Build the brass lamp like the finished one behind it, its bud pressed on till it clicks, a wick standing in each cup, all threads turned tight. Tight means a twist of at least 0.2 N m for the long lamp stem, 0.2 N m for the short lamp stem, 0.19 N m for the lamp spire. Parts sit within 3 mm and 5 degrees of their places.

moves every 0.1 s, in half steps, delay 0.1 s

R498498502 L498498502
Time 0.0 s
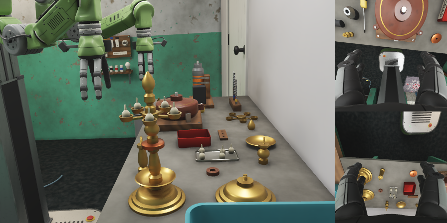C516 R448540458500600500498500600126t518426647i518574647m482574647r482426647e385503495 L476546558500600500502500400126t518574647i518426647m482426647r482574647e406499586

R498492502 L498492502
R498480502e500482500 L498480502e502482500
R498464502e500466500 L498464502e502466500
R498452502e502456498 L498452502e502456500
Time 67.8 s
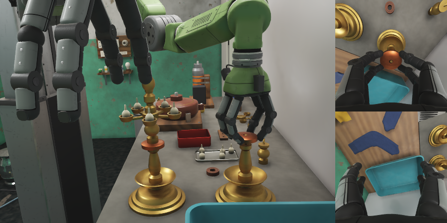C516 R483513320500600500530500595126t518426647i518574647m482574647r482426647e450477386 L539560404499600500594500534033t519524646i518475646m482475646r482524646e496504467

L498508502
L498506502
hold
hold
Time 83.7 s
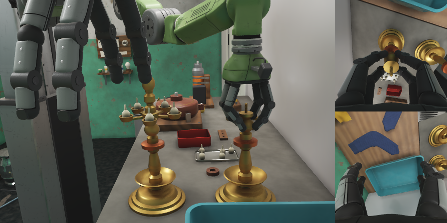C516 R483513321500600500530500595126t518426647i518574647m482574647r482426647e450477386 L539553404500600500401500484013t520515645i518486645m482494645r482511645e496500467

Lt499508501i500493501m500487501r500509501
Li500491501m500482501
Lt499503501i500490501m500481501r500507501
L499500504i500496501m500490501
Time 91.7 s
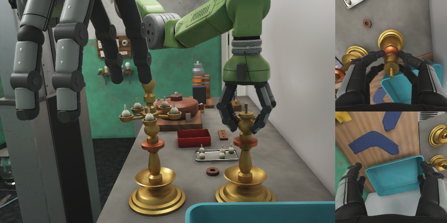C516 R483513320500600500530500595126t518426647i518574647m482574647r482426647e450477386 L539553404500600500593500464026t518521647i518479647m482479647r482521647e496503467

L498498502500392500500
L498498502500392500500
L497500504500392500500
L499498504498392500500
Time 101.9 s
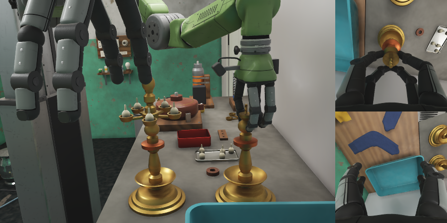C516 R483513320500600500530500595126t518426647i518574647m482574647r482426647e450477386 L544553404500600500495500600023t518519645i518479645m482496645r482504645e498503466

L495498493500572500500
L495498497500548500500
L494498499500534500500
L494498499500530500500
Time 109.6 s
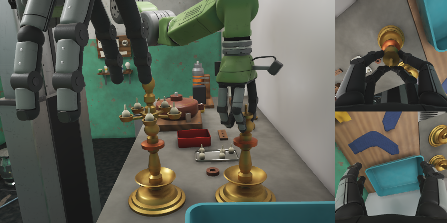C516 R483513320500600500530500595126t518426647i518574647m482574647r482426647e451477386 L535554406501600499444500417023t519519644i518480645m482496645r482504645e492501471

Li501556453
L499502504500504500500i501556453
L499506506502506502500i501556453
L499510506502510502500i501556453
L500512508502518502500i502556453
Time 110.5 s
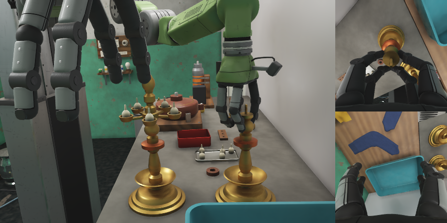C516 R483513321500600500530500595126t518426647i518574647m482574647r482426647e451477386 L536554407501600499433500426023t520519644i518480645m482496645r482504645e492500471

L500514508502514502500i502556453
L498514508502512502500i502556454
L498514508502512500500i502556454
L498514508502512500500i502556454
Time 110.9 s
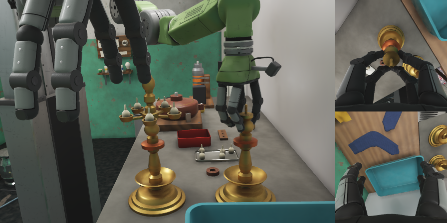C516 R483513321500600500530500595126t518426647i518574647m482574647r482426647e451477386 L536554407501600499427500432023t520519644i518480645m482496645r482504645e493500471

L498514508504512503500i502556454
L498514508504512503500i502556454
L498514508502512502500i502556454
L500500502500500500500i503556454
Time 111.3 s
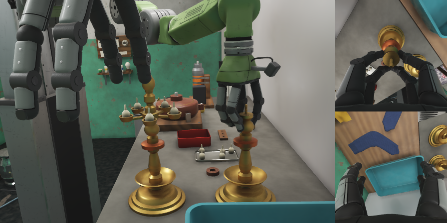C516 R483513320500600500530500595126t518426647i518574647m482574647r482426647e451477386 L536554407501600499423500436023t520519644i518480645m482496645r482504645e493500471

Li503556454
Li503556453
Li503556453
Li503556453
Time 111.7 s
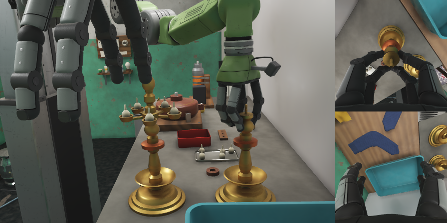C516 R483513320500600500530500595126t518426647i518574647m482574647r482426647e451477386 L536554407501600499424500435023t519519644i518480645m482496645r482504645e492500471

Lt499463478i502551463m500548455r500452454
Lt499483493i502526489m500525485r500475485
L500500502502504502500t500501500i500500501m500501500r500500501
Lt500501500i500499500m500499500r500501500
L500500502t500501500i500499500m500499500r500501500
L500480502t500501500i500499500m500499499r500501499
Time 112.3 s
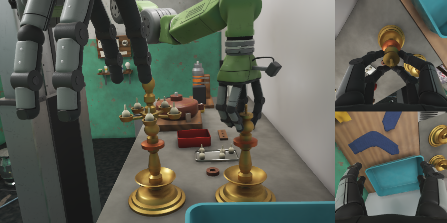C516 R483513321500600500530500595126t518426647i518574647m482574647r482426647e451477386 L536553407500600500424500435028t520522645i518478646m482493646r482507647e493500471

L499452504500500500500t500504500i500497500m500496499r500504499
L498430508500496500500t499511501i500490500m500484500r500515500
L497420516500492500500t499503501i500498501m500487501r500514501
L500428539500486500500t499506501i500495501m500484501r500517501
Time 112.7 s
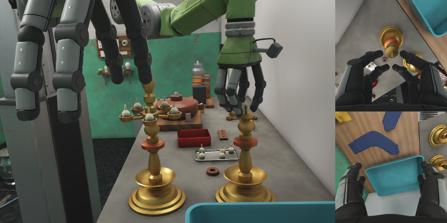C516 R483513320500600500530500595126t518426647i518574647m482574647r482426647e450477386 L536543408500600500425500434040t519529646i518472646m482485645r482514646e493496471

L505442564502480500500t500508501i500492501m500485501r500516500
L509468586502474500500t500515501i500486501m500482501r500518500
L513490597502470500500t500518500i500482500m500481500r500519500
L516506603502468502500m500484500r500515500
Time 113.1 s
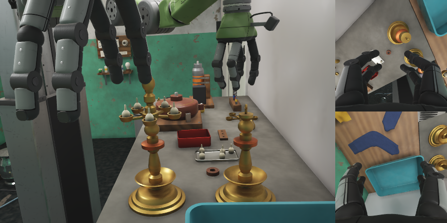C516 R483513320500600500530500595126t518426647i518574647m482574647r482426647e450477386 L538532422501600499436500423061t519540647i518463647m482467647r482534647e492493478

L519516606502466502500t500506500i500493500
L521522606502464500500t500499500i500499500
L521524606502462500500
L519526606502460500500
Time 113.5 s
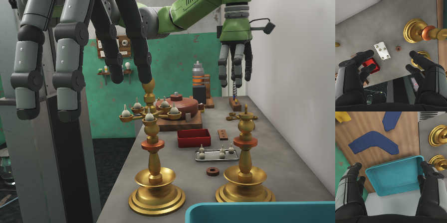C516 R483513321500600500530500595126t518426647i518574647m482574647r482426647e451477386 L543536444500600499458499409078t519548647i518453647m482454647r482545647e488497491

L522528604502458500500
L522528604502458500500
L522528604502458500500
L522530604502456498500
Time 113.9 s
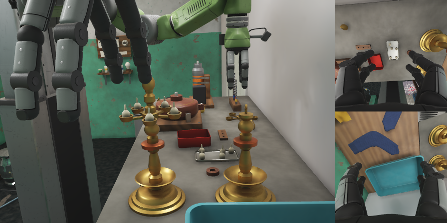C516 R483513320500600500530500595126t518426647i518574647m482574647r482426647e451477386 L548542467499600499488499401076t519546647i518454647m482454647r482545647e484502501

L522530602502456498500
L522530602502456500500
L521530600502456500500
L520532602502458498500
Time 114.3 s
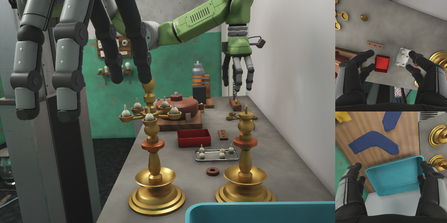C516 R483513320500600500530500595126t518426647i518574647m482574647r482426647e451477386 L553548489499600499522500402076t519546647i518454647m482454647r482545647e482507508

L522532602500458498500
L523532600500458500500
L521534600502458500500
L521534600502460498500
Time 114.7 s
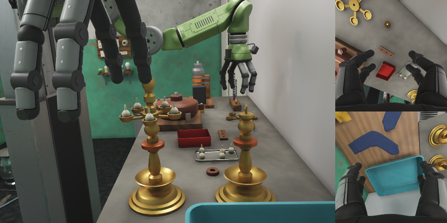C516 R483513321500600500530500595126t518426647i518574647m482574647r482426647e451477386 L558556510499600499552499414076t519546647i518454647m482454647r482545647e483511512

L521534598502462498500
L521538598502462500500
L521540596502464500500
L522544594502466498500
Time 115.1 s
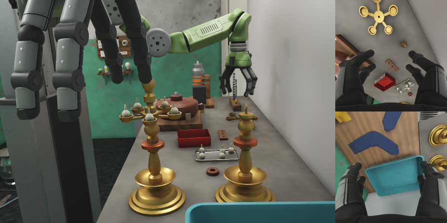C516 R483513321500600500530500595126t518426647i518574647m482574647r482426647e451477386 L563564532499600499574500433076t519546647i518454647m482454647r482545647e488513517

L520550592502468498500
L518558583502472498500
L514562572500474498500
L512562553500480498500
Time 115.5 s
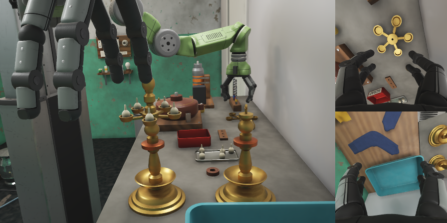C516 R483513321500600500530500595126t518426647i518574647m482574647r482426647e451477386 L568576551499600499588501452076t519546647i518454647m482454647r482546647e495514524

L509556536502488498500
L504546519502494498500
L500536508
L500522502
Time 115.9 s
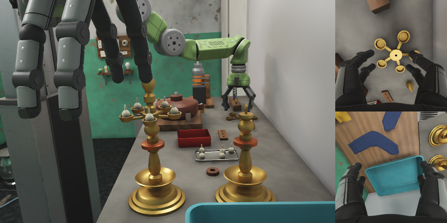C516 R483513321500600500530500595126t518426647i518574647m482574647r482426647e450477386 L570587558499600499592501460076t519546647i518454647m482454647r482546647e499514528

L498512500
hold
hold
hold
hold
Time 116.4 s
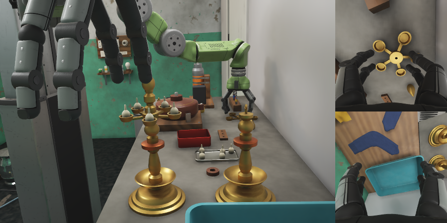C516 R483513321500600500530500595126t518426647i518574647m482574647r482426647e450477386 L570590558500600500592500460076t519546647i518454647m482454647r482546647e500515528

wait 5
L498500500
L498500498
hold
hold
L489500502500498498500
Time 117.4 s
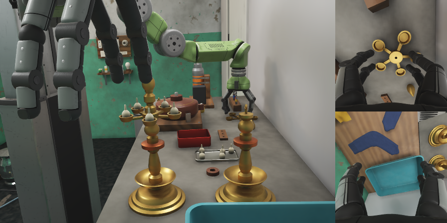C516 R483513321500600500530500595126t518426647i518574647m482574647r482426647e451477386 L570590558500600500592500460076t519546647i518454647m482454647r482546647e500515528

L484500501500496498500
L485510501
L496518501
L498524500
